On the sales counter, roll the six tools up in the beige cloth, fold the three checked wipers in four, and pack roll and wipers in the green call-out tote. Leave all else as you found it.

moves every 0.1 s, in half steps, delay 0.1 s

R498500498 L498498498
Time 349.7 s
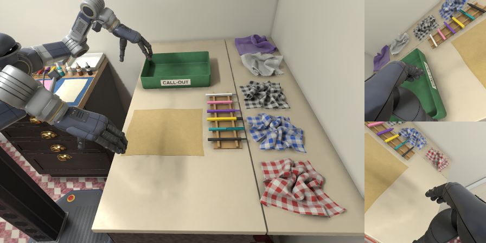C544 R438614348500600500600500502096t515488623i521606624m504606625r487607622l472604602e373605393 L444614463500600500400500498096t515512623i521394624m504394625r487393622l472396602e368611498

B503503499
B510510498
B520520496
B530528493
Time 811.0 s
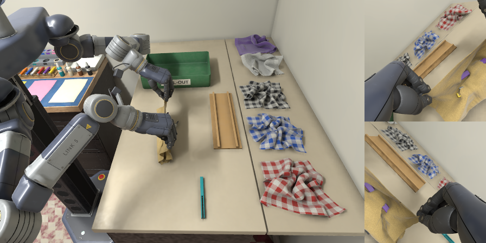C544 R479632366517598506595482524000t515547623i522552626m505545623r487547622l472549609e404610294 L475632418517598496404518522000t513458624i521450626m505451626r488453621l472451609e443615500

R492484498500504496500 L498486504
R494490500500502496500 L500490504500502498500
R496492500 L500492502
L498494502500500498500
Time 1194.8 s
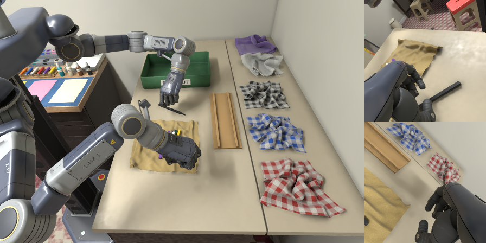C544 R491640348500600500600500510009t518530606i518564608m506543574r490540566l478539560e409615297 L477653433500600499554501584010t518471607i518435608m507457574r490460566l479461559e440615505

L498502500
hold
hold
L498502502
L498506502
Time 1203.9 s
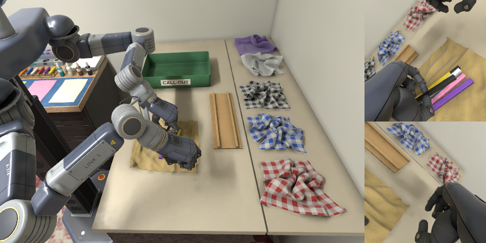C544 R491640348500600500600500510009t518530606i518564608m506543574r490540566l478539560e409615297 L477650388500600500404500527000t519465607i520446608m507455563r490457556l478459551e452601477

L497516484500492498500
L498518488500496498500
L498518492
L498514498
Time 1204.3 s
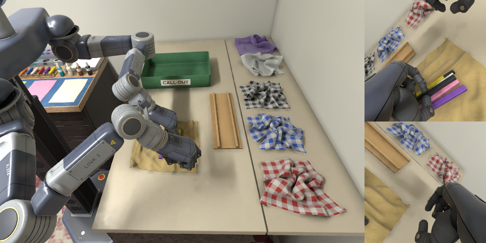C544 R491640348500600500600500510009t518530606i518564608m506543574r490540566l478539560e409615297 L477654384500600500402500521000t519465607i520446608m507455563r490457556l478459551e453603470

L498510502
L498506502e500498500
L498504502
hold
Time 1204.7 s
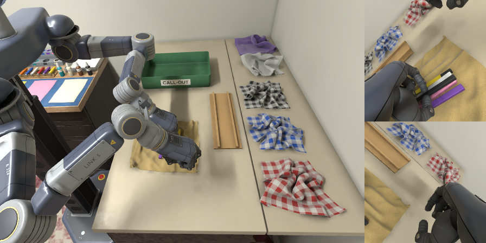C544 R491640348500600500600500509009t518530606i518564608m506543574r490540566l478539560e409615297 L477656384500600500402501521000t519465607i520446608m507455563r490457556l478459551e453604469

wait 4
L498500504
hold
hold
L498500502
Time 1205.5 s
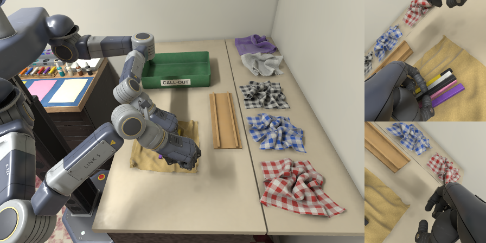C544 R491640348500600500600500510009t518530606i518564608m506543574r490540566l478539560e409615297 L477657384500600500402500521000t519465607i520446608m507455563r490457556l478459551e453604470

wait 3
Lt501495498i500505497
Lt499500500i500501500
Lt500502500i500499500
Lt500503500i500497500
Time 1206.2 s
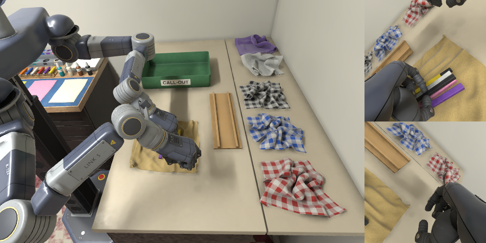C544 R491640348500600500600500510009t518530606i518564608m506543574r490540566l478539560e409615297 L477657384500600500402500521000t519465607i520446608m507455563r490457556l478459551e453604470

Lt501504501i500496500
Lt500506500i499491500m500501503r500501502l500501501
Lt499503500m500501506r500502506l501503503
Lt499500499i498495499r500501504l500502505
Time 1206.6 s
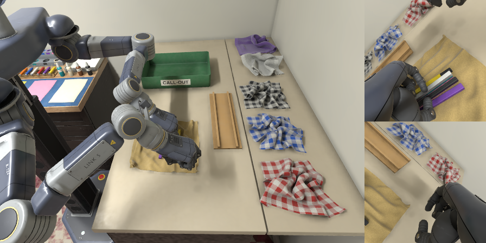C544 R491640348500600500600500510009t518530606i518564608m506543574r490540566l478539560e409615297 L477657384500600500402500521008t519471607i520439608m507455564r490458556l478459551e453604470

Lm499500506r500503504
Lm499500506r500501505l500500502
Ll500499503
hold
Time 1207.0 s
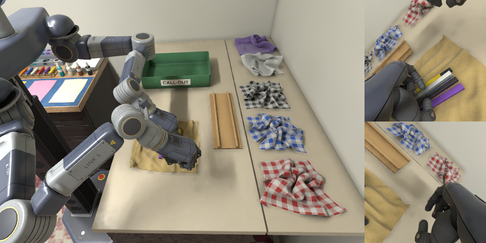C544 R491640348500600500600500510009t518530606i518564608m506543574r490540566l478539560e409615297 L477657384500600500402500521009t518470606i518436607m506456572r490460563l478461556e453604470

Lr500500502l500500503
Lm500500501
hold
Lt499500500l501500501
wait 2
L498496502
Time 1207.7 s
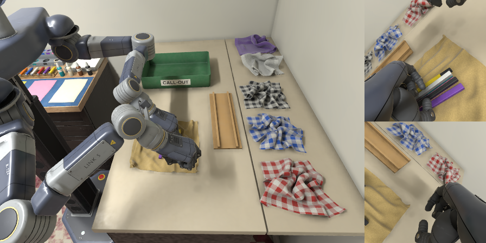C544 R491640348500600500600500510009t518530606i518564608m506543574r490540566l478539560e409615297 L477657384500600500402500521008t517470606i518436607m506456574r490460566l479461560e453604470

L498490502
L498484502
L500478504
L504474508
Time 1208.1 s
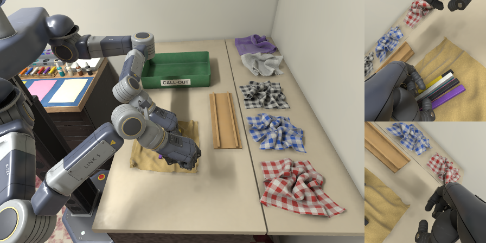C544 R491640348500600500600500510009t518530606i518564608m506543574r490540566l478539560e409615297 L477654384500600500402501521008t517470606i518436607m506456574r490460566l479461560e453604469

L507472514
L513474523500502502500
L521478533500504502500e499484532
Re502500502 L528482541500504500500
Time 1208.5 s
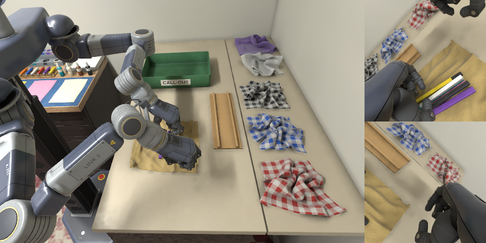C544 R491640348500600500600500510009t518530606i518564608m506543574r490540566l478539560e409615297 L479649388499600500402500522008t517470606i518436607m506456574r490460566l479461560e453601472

L532484547500504500500e494494546
Re498498500 L534486549500506500500
L534488549500506500500e490504544
L534484549500504500500
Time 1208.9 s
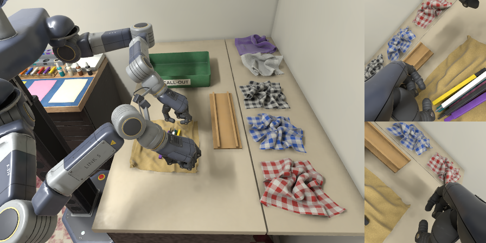C544 R491639348500600500600500509009t518530606i518564608m506543574r490540566l478539560e409615297 L488645399500600500404500526008t517470606i518436607m506456574r490460566l479461560e451598485

L532488549500504500500
L530486543500504500500
L525490535500504500500
L517492527
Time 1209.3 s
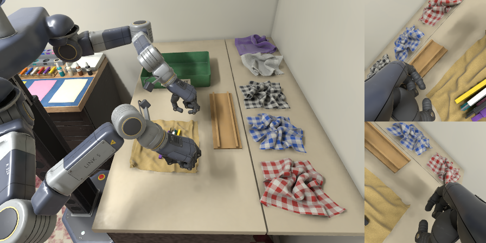C544 R491640348500600500600500509009t518530606i518564608m506543574r490540566l478539560e409615297 L494643408499600500404499529008t517470606i518436607m506456574r490460566l479461560e449599491

L509494516
L504498508
hold
hold
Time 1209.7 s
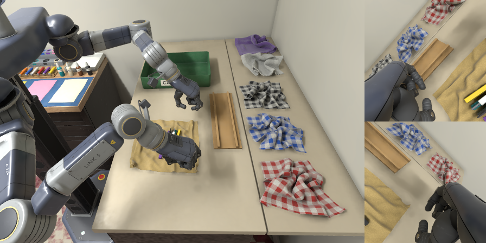C544 R491640348500600500600500510009t518530606i518564608m506543574r490540566l478539560e409615297 L497642411499600500404499530008t517470606i518436607m506456574r490460566l479461560e448599494

hold
L496498502t500501501i499499502m500500501
Lt501507508i499491511m500499511r500501505l500501501
Lt501520517i497475518m499491532r499498527l501503513
Lt501534516i500465514m498463547r497473550l499491537
Lt499531510i503471506m498441539r496445551l495459547
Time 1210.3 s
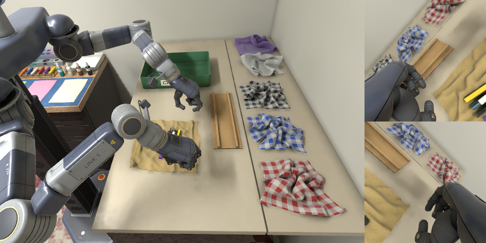C544 R491640348500600500600500510009t518530606i518564608m506543574r490540566l478539560e409615297 L497642411499600500404499530021t518477615i516426619m506456586r491462573l479462563e448599494

Lt498524501i504486500m499446520r497436529l492433528
Lt497511498i504493498r500462508l491443507
Lt498505498m500489499r501482498l498473495
Lr501492498l500491496
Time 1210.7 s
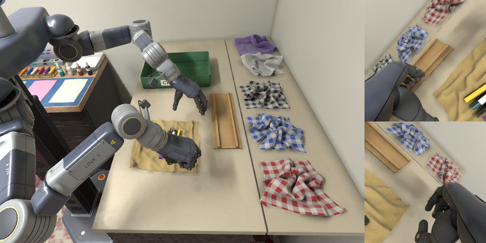C544 R491640348500600500600500510009t518530606i518564608m506543574r490540566l478539560e409615297 L497642411499600500404499530096t516510624i520397625m504397626r487401623l472405606e448599494

Li501497499
Rt500499503i500502504m500500502 Lt500501500
Rt500491511i498512513m500501514r500499505l501500502
Rt501476517i498527517m499517537r499505532l502496516
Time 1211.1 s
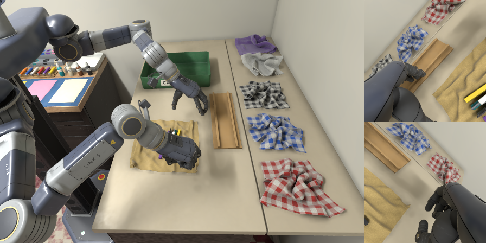C544 R491640348500600500600500510009t518530607i518565609m506543574r490540566l478539560e409615297 L497642411499600500404499530096t515512623i521397625m504394625r488393621l472396602e448599494

Rt501465514i503533512m498548547r495534553l499515541
Rt499469507i504525504m498559536r497564548l493548545
Rt498479500i503513500m499548515r500561524l492564527
Rt497491499i502507499r499532504l493552503
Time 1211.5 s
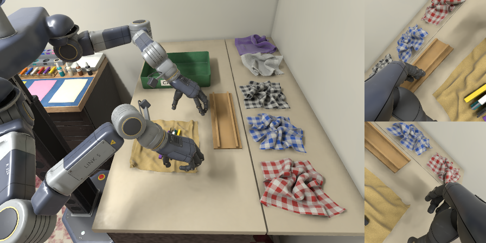C544 R491640348500600500600500510079t518497624i519599625m504582624r489568619l478550600e409615297 L497642411499600500404499530096t515512623i521397625m504394625r488393621l472396602e448599494

Rt498496499m500508499r500513498l499522494
Rl500509495
Ri501501500r500505499
Rt500506501i501494501m500494500r500494500l500495503 Lt500489501i500505500m500506500r500506500l500504502
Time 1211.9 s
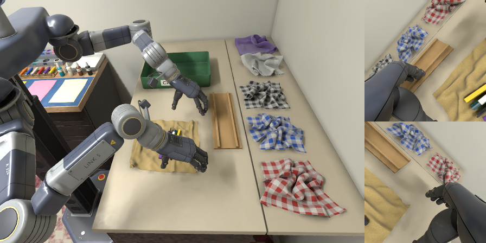C544 R491640348500600500600500510096t515488623i520605625m504606625r487605622l473599605e409615297 L497642411499600500404499530096t515512623i521397625m504394625r488393621l472396602e448599494

R498500502t500512501i500488501m500488500r500488500l500488505 Lt500483501i500511500m500512500r500512500l500509505
R500500504500498500500t500512501i500486501m500488500r500488500l500489504 L500500500t500484501i500510500m500512500r500512500
R500502506t500513500i500489500m500488500r500489500l500492502 L500502500t500487500i500506499m500512500r500512500l500506503
R502504508500498500500t500512500i500490500m500488500r500488500l500488500 L500504500t500486500i500508499m500512500r500512500l501509503
